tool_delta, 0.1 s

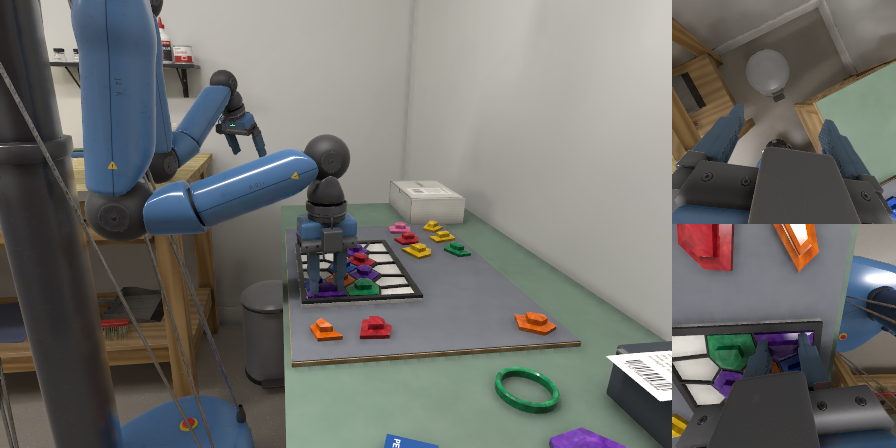R -14 336 684, 0 100 1, -96 0 -27, 35. L -272 200 1345, 20 90 39, 87 2 -49, 94. Base. Camera 377, 0 31 95, 100 -1 0

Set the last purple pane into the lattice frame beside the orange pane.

R500500500500500500510 L500500500 B500500500
